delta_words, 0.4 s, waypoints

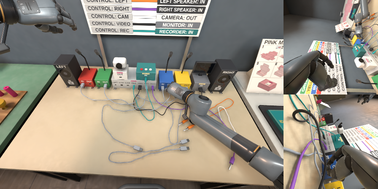R 166 560 503, 0 67 74, -82 -42 38, 0, tips 11 35 123, 24 57 125, 6 45 63, -14 43 57. L -263 192 462, 4 66 75, -94 28 -19, 19, tips 17 -22 123, 26 -71 125, 6 -44 75, -13 -40 67. Base. Head 0 50. Camera 599, 0 77 64, 100 0 0

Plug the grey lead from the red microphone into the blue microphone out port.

R right 1 away 6 tipaway 0t510528488i498473486m500500500r500500500 L right 0 close 1t500500500i500500500m500500500r500500500 B500500500
